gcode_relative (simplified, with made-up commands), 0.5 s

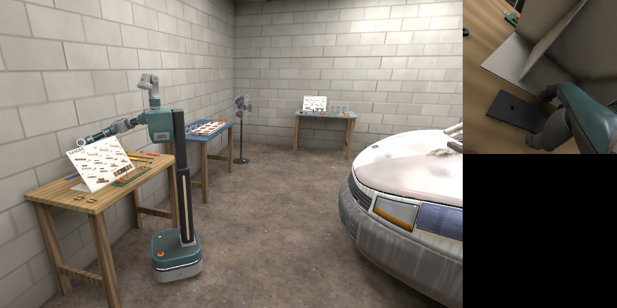R 536 -208 22, 3 5 -100, -71 71 2, 64, tips 15 8 124, 24 86 126, 7 86 126, -10 40 66, -21 39 60. Base. Camera 64 1782 768, -28 -90 -33, -96 30 0

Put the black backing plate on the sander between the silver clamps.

G91 G1 X-0.8 Y0.0 Z-8.1 A-0.1 B-0.3 C0.0 S64.0
M100 (thumb) 1.0 -0.3 -0.1
